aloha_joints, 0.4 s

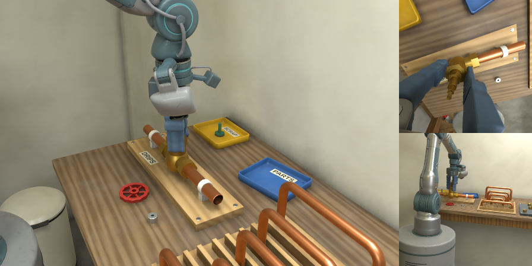R joints 8 6 115 0 58 -153, 454 -61 89, 1 -1 -100, -58 -82 0, 37. Torso joints 38. Camera 164 -662 458, 44 77 -46, 87 -49 0
[0.141, 0.112, 2.015, -0.007, 1.005, -2.665, 0.41, 0.038]

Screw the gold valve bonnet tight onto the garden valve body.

[0.122, 0.094, 2.037, -0.003, 1.002, -2.116, 0.31, 0.038]
